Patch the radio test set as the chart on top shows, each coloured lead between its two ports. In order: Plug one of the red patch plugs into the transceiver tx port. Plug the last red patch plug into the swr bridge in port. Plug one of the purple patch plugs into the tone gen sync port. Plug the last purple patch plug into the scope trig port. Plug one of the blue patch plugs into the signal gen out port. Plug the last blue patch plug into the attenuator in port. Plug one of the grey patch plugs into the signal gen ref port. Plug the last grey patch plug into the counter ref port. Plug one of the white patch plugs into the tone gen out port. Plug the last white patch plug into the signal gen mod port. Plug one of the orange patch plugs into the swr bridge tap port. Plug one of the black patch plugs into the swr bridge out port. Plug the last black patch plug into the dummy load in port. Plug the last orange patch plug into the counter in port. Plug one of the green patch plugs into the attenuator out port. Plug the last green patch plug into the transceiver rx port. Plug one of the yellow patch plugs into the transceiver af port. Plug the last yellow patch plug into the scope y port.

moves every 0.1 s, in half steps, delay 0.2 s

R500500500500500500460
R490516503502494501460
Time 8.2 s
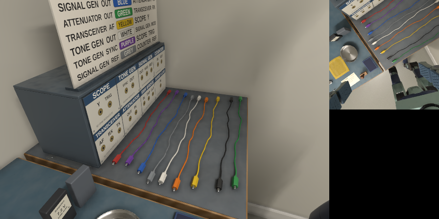C531 R515500341501600500562499578138e599429315

R476542508503484503460
R461568513505472508460
R451588518508462512460
R446596519508456514460
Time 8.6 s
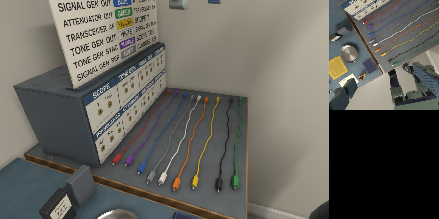C531 R512506343499600502556499583112e598429315

R444598518508452514460
R446598520506448517460
R448592519506448519461
R450590520506450519500
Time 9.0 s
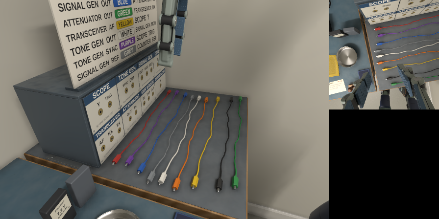C531 R500527346489599504525498597054e589431316

R449592522504448518496
R449588522499448519500
R449590524499448519500
R448590526498450518500
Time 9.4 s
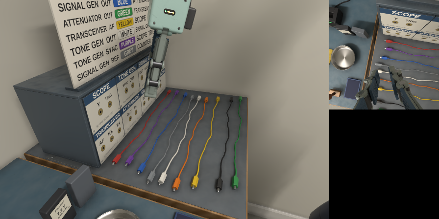C531 R489547350475597499486497599027e579435320

R446594525496448518500
R445594527494448517500
R443598528494448517500
R441594527493452514500
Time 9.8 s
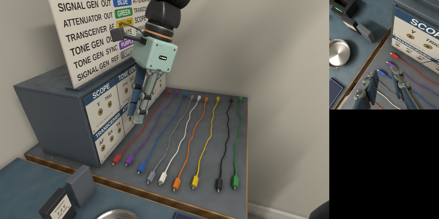C531 R478567355467593484450497586029e566444335

R442592525491456514500
R452580521491466512500e457602565
R465560515495476509500
R478534507498486506500
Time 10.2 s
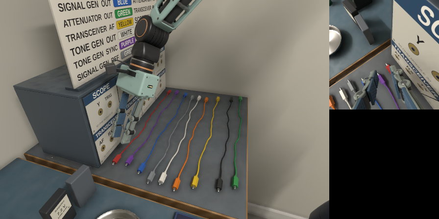C531 R466587361467588466424496565029e554466357

hold
R497500501
hold
hold
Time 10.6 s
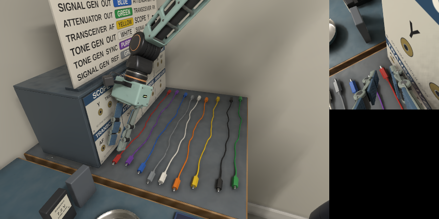C531 R462593362467586462419495558029e549478362

hold
R501526498
R501552496500502500500
R501556496
R500540500
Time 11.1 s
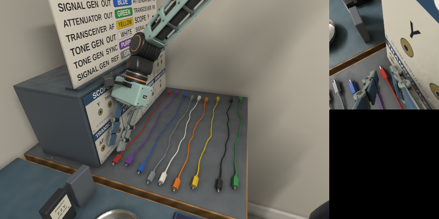C531 R462595362467586462419494558029e549479363

R500520500
hold
hold
R500504500501500498471
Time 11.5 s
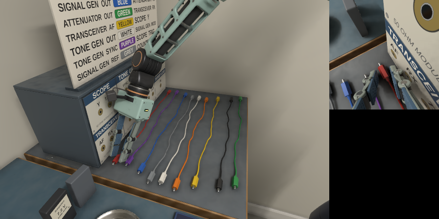C531 R462604362467586462419495559029e547484365

hold
hold
R499502502
hold
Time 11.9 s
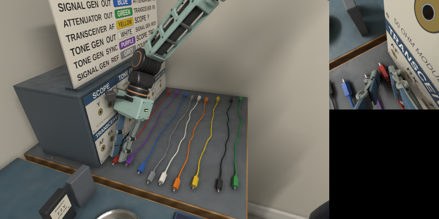C531 R463604362467587462419495559017e547485364

hold
hold
hold
R507468498500506500500
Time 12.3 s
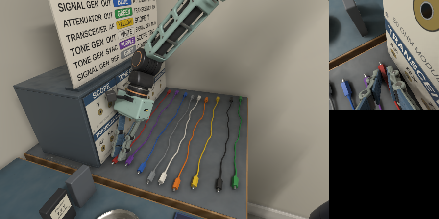C531 R463604362467587462419495559014e547485364

R515432495500516500500
R523404489500532500500
R531398486499548497500
R533400485497556497500
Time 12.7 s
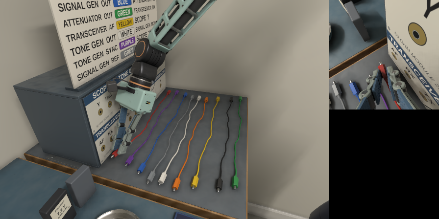C531 R465595361464587466425495566014e550477363

R533408486496556499500
R536420494496556499500
R539434504496558499500
R534482523498558499500
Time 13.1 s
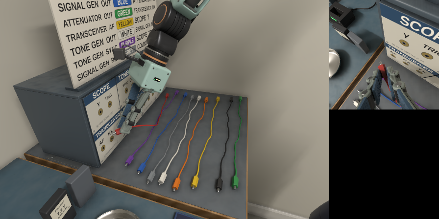C531 R472574358453587482458496591014e562454351

R525538541498556499500
R512572547496556499500
R508582548498558499500
R500584547500556500500
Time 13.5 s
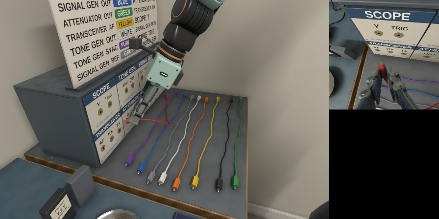C531 R479574364450587502500499600014e568445342

R488580545500550500500
R469556538500538500500
R458522523500524500500
R469500510
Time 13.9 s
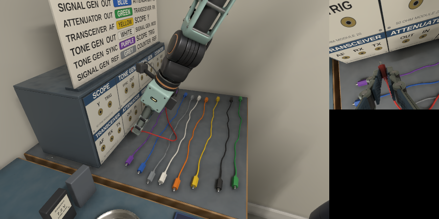C531 R477591374455587519540500592014e557455345

R485496501
hold
R500500500499500502500
hold
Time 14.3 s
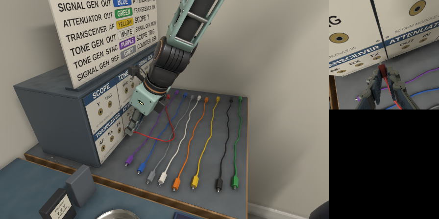C531 R472592376457587523546499589014e548460336

hold
R496506499500496500500
R493510495502494501500
R492506499
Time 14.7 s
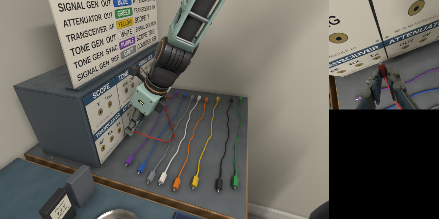C531 R472592376456587523546500589014e549459338

R490500503
R488498504
R485500505
R482500508
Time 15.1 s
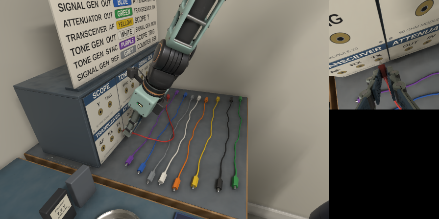C531 R470593376455587522544500590014e548461340

R479498509501502503500e484512481
R475498510502502505500e491510497
R470496512504500506500e498510516
R468494516504500506500e504508525
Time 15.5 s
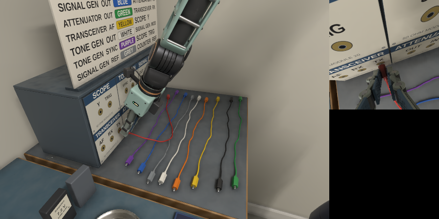C531 R468594377455587522544500590014e545463335

R467494515
hold
R469494514
R484496509502500505500
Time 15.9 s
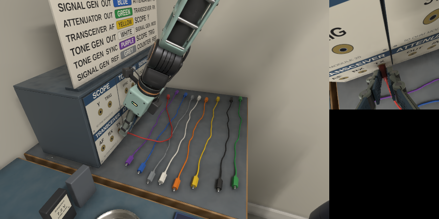C531 R467594377455587521543500590014e544464334

R497498503501500503500
R501498503500502500500
hold
hold
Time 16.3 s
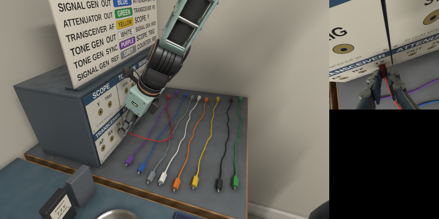C531 R467594377455586522543500590014e545463336

hold
R499498504502500501510
R501498503502500501508
hold
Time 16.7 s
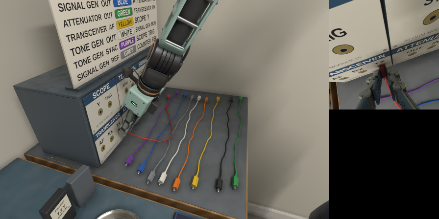C531 R467594377455587522544500590014e545463335

hold
R508488495
R526466486498500499500
R541456504498508499500
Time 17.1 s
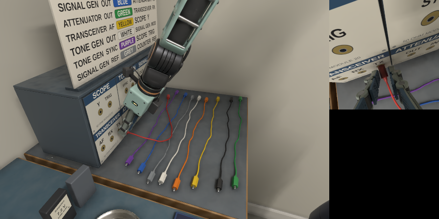C531 R467593377455586522544500590022e545463336

R548462543498522499500
R549478580498532499500
R544492599500538500500
R540500604500542500500
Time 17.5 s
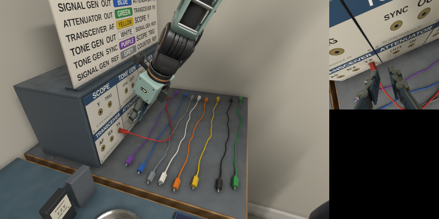C531 R476585383457587526553501585022e550456330

R538504606501544498500
R537504607503546499500e445562469
R536504605502546501500e446570478
R536506605502548501500
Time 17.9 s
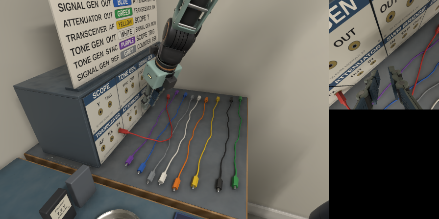C531 R485585406468587538577500564022e543462326

R536508605502548501500
R535510607502546501500
R536510609502544501500
R534514604502540501500
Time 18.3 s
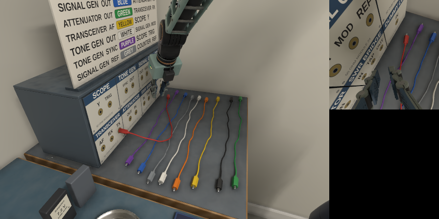C531 R493586429484587547595500533022e532479324

R535520602502538501500e490588567
R527526582500530500500e501574560
R519530558502522501500e504560548
R510522531501512503500e504536525
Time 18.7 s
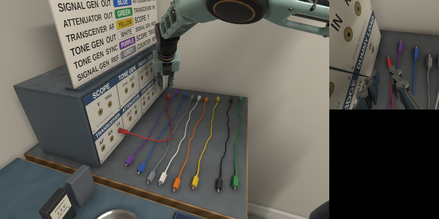C531 R500590452499587550600499504022e528498336

R503510510e502512507
Re501498498
hold
hold
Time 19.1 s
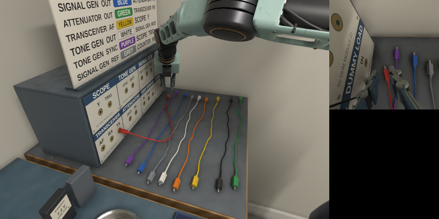C531 R502594458502587550600500496022e529507344

R500500500
R500504500
R500526500500502500500
R498550499500504500500
R498556499500504500500
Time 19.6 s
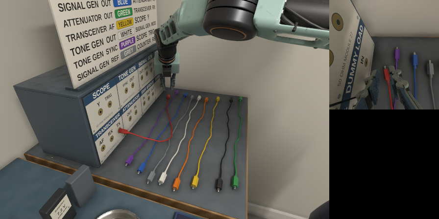C531 R502594458502587550600500496022e529507344

R498544499
R500522500
hold
hold
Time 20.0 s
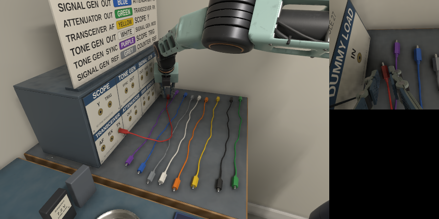C531 R502605457503587550600500493022e529513345

R500500500500500500478
hold
hold
hold
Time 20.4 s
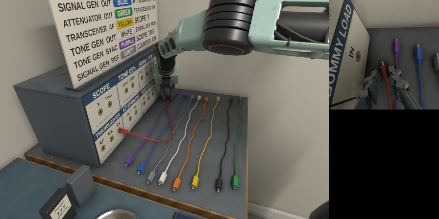C531 R502605457503587550600500494022e529514345

hold
hold
R500500500
hold
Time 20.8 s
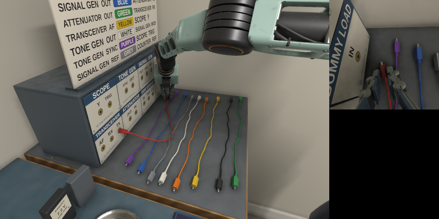C531 R502605457503587550600500493014e529514345

hold
R500472500500496500500
R501446498500488500500
R498444476500472500500
R496462452500456500500e508402467
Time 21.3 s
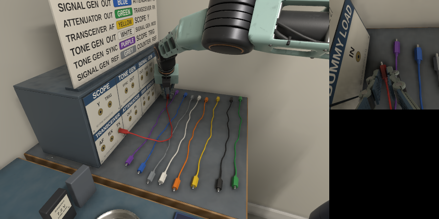C531 R502603457503587550600500495014e529512345

R493478438501450498500e519396477
R496490437501450498500e537396505
R495498438499448497500
R496500441499446497500
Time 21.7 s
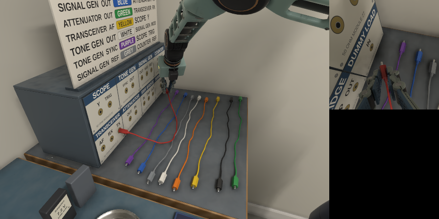C531 R501594448488586549597500524014e531491340

R494500440498446499500
R494498442498446499500
R491498439500446500500e581452564
R484500439500446500500e563470549
